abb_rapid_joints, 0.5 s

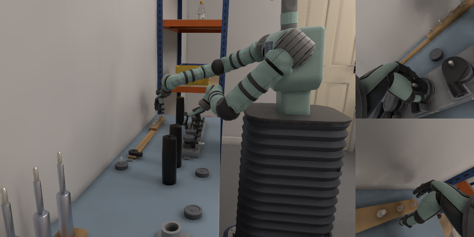R joints 59 43 -60 58 58 -82 109, 630 -360 81, 0 0 -100, 65 -76 0, 62, tips 12 2 105, 18 77 106, 3 76 105. L joints 48 0 -66 84 45 -124 134, 407 -88 61, 0 0 -100, -97 -26 0, 33, tips 13 -15 105, 18 -60 105, 3 -61 105. Torso joints 286. Base. Camera 283 1220 451, 14 -96 -25, -99 -15 1
T_ROB_R: MoveAbsJ [59.2,43.4,-60.3,58.4,58.2,-81.8,109.2], vmax, fine, tool0;
T_ROB_R: g_MoveTo 62.5;
T_ROB_R: Set_thumb [12.2,1.5,104.6];
T_ROB_R: Set_index [17.7,76.7,105.6];
T_ROB_R: Set_middle [3.2,76.5,105.4];
T_ROB_L: MoveAbsJ [47.8,-0.4,-66.2,84.2,44.5,-123.7,134.1], vmax, fine, tool0;
T_ROB_L: g_MoveTo 32.9;
T_ROB_L: Set_thumb [12.8,-15.1,104.6];
T_ROB_L: Set_index [18.1,-60.5,105.5];
T_ROB_L: Set_middle [3.3,-60.9,105.3];
Set_torso [286.0];
Set_base [0.0,0.0,0.0];

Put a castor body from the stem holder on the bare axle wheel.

T_ROB_R: MoveAbsJ [58.5,38.9,-61.4,50.6,54.6,-75.5,106.8], vmax, fine, tool0;
T_ROB_R: g_MoveTo 48.2;
T_ROB_R: Set_thumb [12.9,8.5,104.6];
T_ROB_R: Set_index [17.7,69.4,105.5];
T_ROB_R: Set_middle [3.3,67.3,105.4];
T_ROB_L: MoveAbsJ [47.6,-0.7,-65.9,84.0,44.5,-124.2,134.5], vmax, fine, tool0;
T_ROB_L: g_MoveTo 37.9;
T_ROB_L: Set_thumb [12.7,-11.9,104.5];
T_ROB_L: Set_index [18.5,-63.4,105.4];
T_ROB_L: Set_middle [3.1,-63.7,105.1];
